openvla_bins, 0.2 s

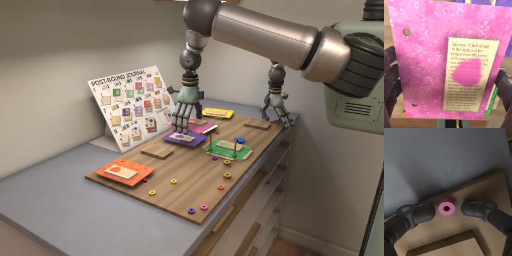R 387 -30 1435, -1 93 37, 63 30 -72, 27, tips 0 -23 129, 23 102 129, 0 22 130, -23 102 129. L -7 -18 1095, -1 93 37, 54 -31 78, 111, tips 0 66 145, 23 -63 147, 0 -63 147, -23 -63 147. Base. Camera 1373, 1 -93 -37

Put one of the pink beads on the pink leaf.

128 128 128 128 128 128 56 128 128 128 128 128 128 128 128 128 128 128 128 165 124 137 127 127 126 195 128 128 128 128 128 128 128 128 128 128 128 128 128 128 128
